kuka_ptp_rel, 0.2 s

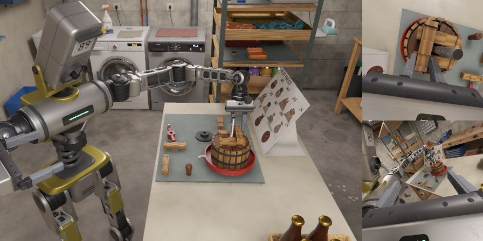R joints 32 45 21 118 -47 85 -8, 320 -214 413, 8 99 -7, 96 -9 -25, 110. L joints 80 79 -72 75 -78 87 -57, 448 504 165, 20 -25 -95, -79 -61 0, 30. Torso joints 481. Base. Camera 915 -430 836, -54 65 -53, 77 64 0

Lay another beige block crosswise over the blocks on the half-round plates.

L: PTP_REL {A1 0.01, A2 0.01, A3 0.00, A4 0.05, A5 -0.01, A6 0.00, A7 0.03}
L: GRIP(36.7)
